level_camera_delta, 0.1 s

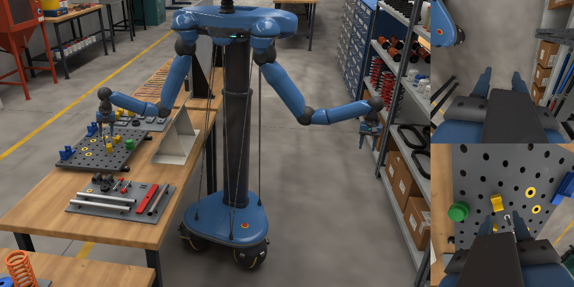R -602 890 1753, -11 99 -5, -96 -12 -27, 45. L 727 881 1552, 1 100 0, 91 -1 -42, 47. Base. Camera 1028, -1 48 88, 100 2 0

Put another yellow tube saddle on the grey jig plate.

R482491544500505504500 L500500500 B500500500
